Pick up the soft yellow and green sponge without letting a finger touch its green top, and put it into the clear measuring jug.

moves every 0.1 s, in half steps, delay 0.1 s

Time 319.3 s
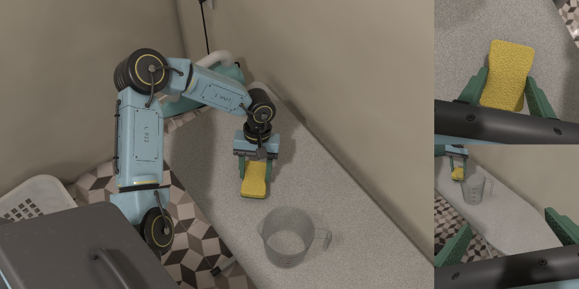C560 R529740262534544583589456487110e485770172 L504812399494591458401500514056e446720417

L500500500
hold
L494508495500496500500
L486516488500492500500
L483518489500492500500
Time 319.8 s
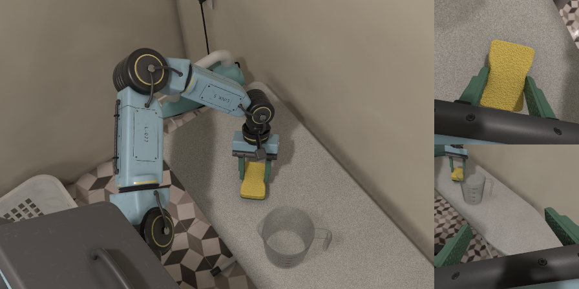C560 R529740262534544583589456487110e485770172 L503813399495591458401500512053e446719416

L490516493
L497512496
L498508499500500500533
hold
L500500500
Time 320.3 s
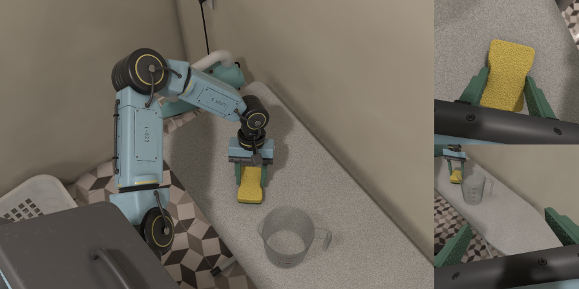C560 R529740262534544583589456487110e485770172 L501816397496591458400500509053e445719416

hold
hold
hold
hold
hold
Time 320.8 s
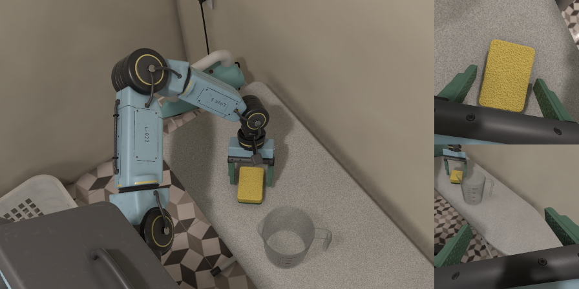C560 R529740262534544583589456487110e485770172 L501816397496591458400500509086e445719416

hold
L500498504490500502500
L500494509476500503500
L501492512467500503500
L503492513463500501500
L503494513462500503500
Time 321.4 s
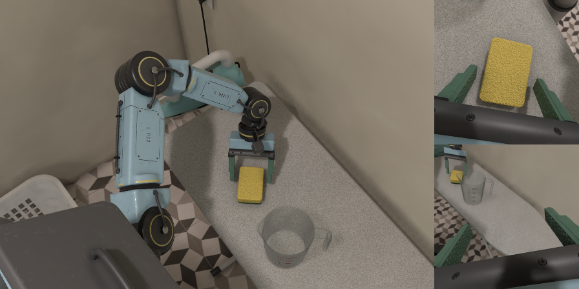C560 R529740262534544583589456487110e485770172 L501815399495581442400500509086e446724418

L501498512461500505500
L501502512461500502500
L502504514461500502500
L501504512467500503500
L500506509471500503500
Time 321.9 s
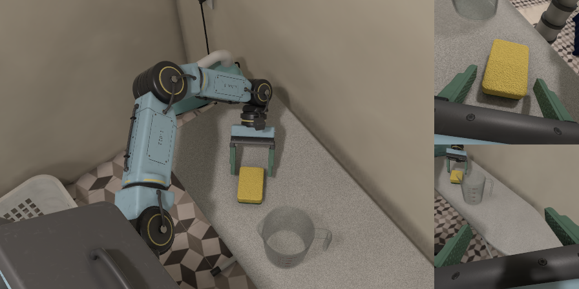C560 R529740262534544583589456487110e485770172 L502815403493555417400500509086e453737421

L501506507479500502500
L500504504486500502500
L499502502493500501500
hold
hold
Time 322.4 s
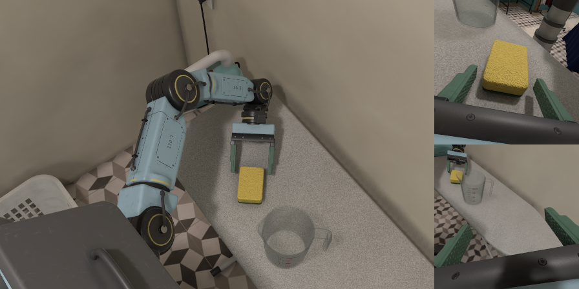C560 R529740262534544583589456487110e485770172 L502816404492543410400500509086e459744421

L500500500500500500467
hold
hold
hold
hold
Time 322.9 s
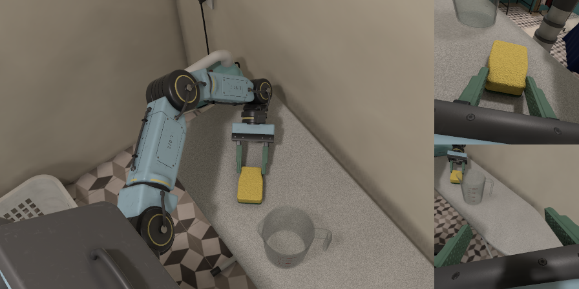C560 R529740262534544583589456487110e485770172 L501816404492542410400500509054e459745421

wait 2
L503484499504502500500
L508464497513504500500
L520440488523506498500
L532420478531506496500
L541410474534506495500
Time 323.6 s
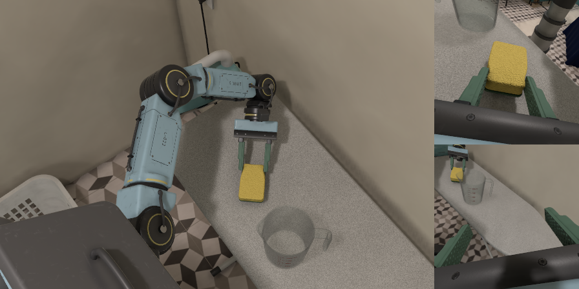C560 R529740262534544583589456487110e485770172 L504809403490551414401500511054e455739421

L546410472534504495500
L548412473534502495500
L547412475532502494500
L542410475534502495500
L538410470534500495500
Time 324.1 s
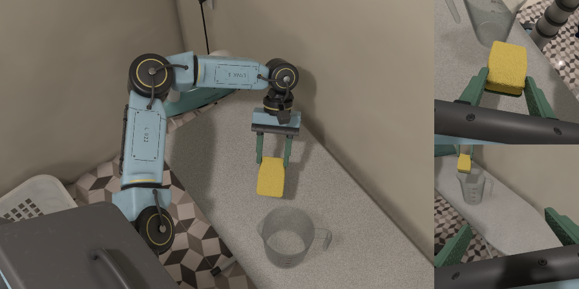C560 R529740262534544583589456487110e485770172 L516785396490576436401500515054e449728419

L532416456534498495500
L523426438534496495500
L513444421534496495500
L506462409530496495500
L502476409525496495500e534470486
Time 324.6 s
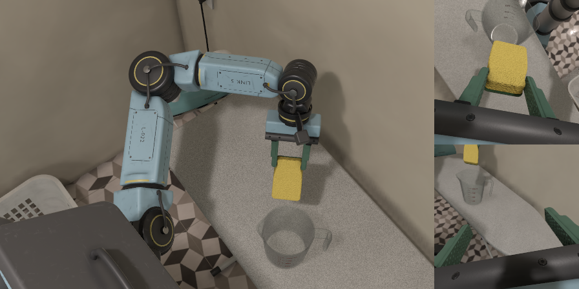C560 R529740262534544583589456487110e485770172 L523764382494593464401499514054e454725418

L498486416520496497500
L497494431514496498500
L498498447510498498500
L499500470
L499500488
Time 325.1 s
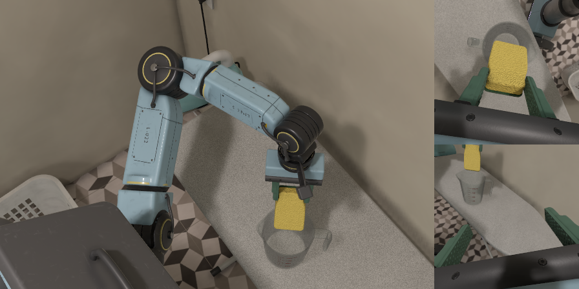C560 R529740262534544583589456487110e485770172 L522761362498598483401500511054e461713413

hold
hold
L500526491504500500500
L499556479510500498500
L498582477512498499500
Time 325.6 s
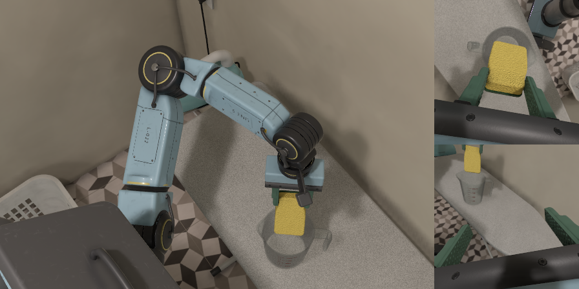C560 R529740262534544583589456487110e485770172 L522763360498599484401500511054e462712412

L498596481513498497500
L500604487512500499500
L500602491509500500500
L500590496505500498500
L499572497504500497500
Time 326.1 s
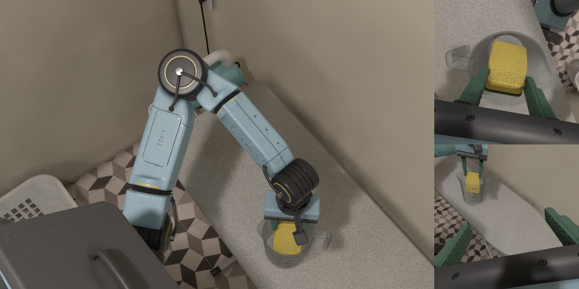C560 R529740262534544583589456487110e485770172 L522789355499600495401499511054e472711409

L500550500
L500532500
L500516500
hold
hold
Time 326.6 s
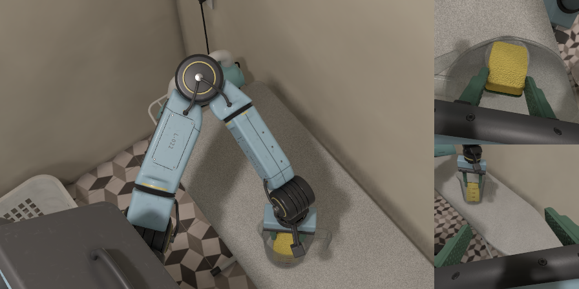C560 R529740262534544583589456487110e485770172 L522801355500600496401500511054e478714408

L500498500500500500515
hold
hold
hold
L500496500
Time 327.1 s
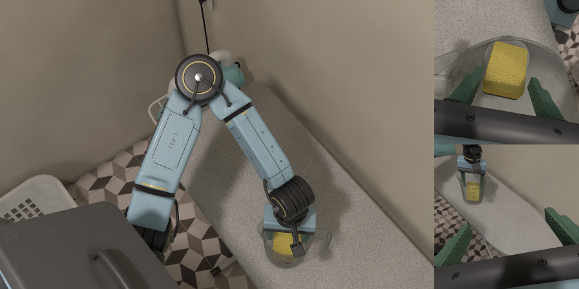C560 R529740262534544583589456487110e485770172 L522801355500600496401500511069e478714408

L499480502
L499458502
L500434500495500502500
L501418503487500503500
L500414509481500502500
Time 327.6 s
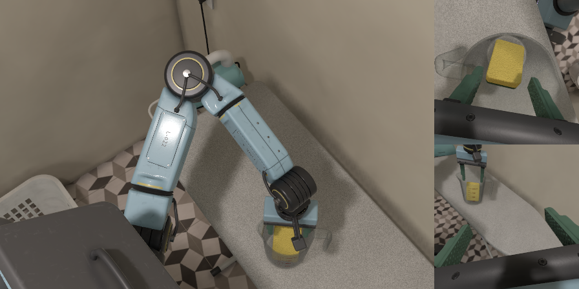C560 R529740262534544583589456487110e485770172 L522790355499600494401500511069e473712409

L502418514474500502526
L502432521471500503500e459544528
L502446526471500503500e468544524
L501462525476500503500e476536517
L502476521480500503500e484522510
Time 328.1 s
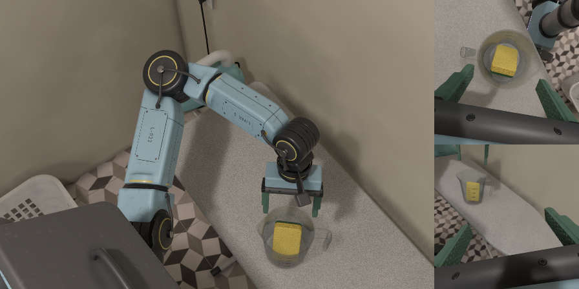C560 R529740262534544583589456487110e485770172 L522771360497595469401500510095e461722416

L503490513e490512506
L500496504497500501500e499506502
hold
hold
hold
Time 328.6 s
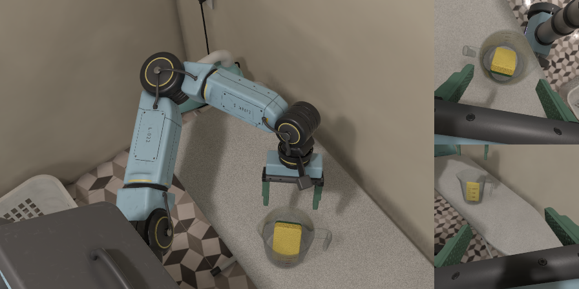C560 R529740262534544583589456487110e485771172 L523769362496593463401500510095e459726418

hold
hold
hold
hold
hold
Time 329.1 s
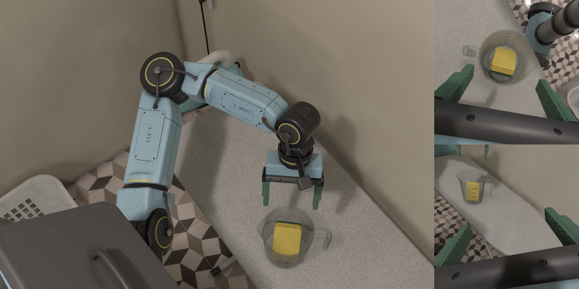C560 R529740262534544583589456487110e485770172 L523769362496593463401500510095e459726418

hold
hold
hold
hold
hold
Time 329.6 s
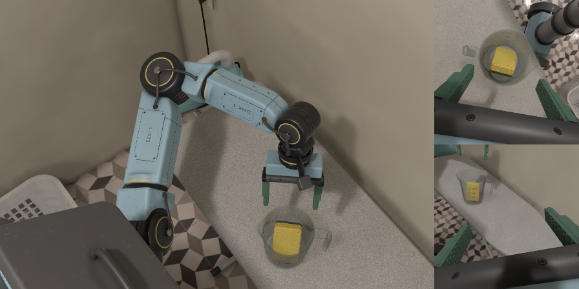C560 R529740262534544583589456487110e485770172 L523769362496593463401500510095e459726418

done
